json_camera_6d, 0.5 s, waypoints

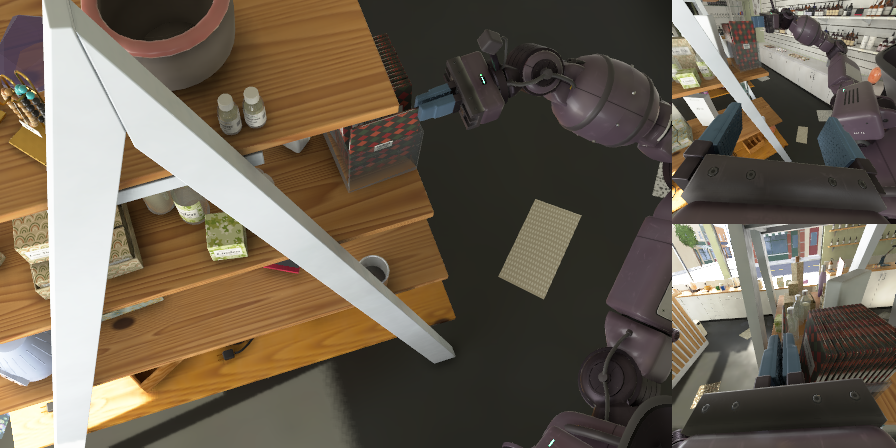R 131 -172 1161, -94 33 -8, -34 -90 29, 4. L 102 403 1001, 27 -86 43, 94 33 6, 94. Camera 1613, 0 -38 -92
{"right": {"position": [0.131, -0.172, 1.161], "rotation": [-0.022, -0.296, -0.955, -0.342, -0.895, 0.286], "gripper": 0.004}, "left": {"position": [0.102, 0.403, 1.001], "rotation": [0.191, -0.391, -0.900, 0.943, 0.327, 0.058], "gripper": 0.094}}

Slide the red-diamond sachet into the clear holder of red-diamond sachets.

{"right": {"position": [0.130, -0.168, 1.174], "rotation": [-0.021, -0.297, -0.955, -0.343, -0.895, 0.286], "gripper": 0.019}, "left": {"position": [0.102, 0.403, 1.001], "rotation": [0.191, -0.391, -0.900, 0.943, 0.327, 0.058], "gripper": 0.094}}
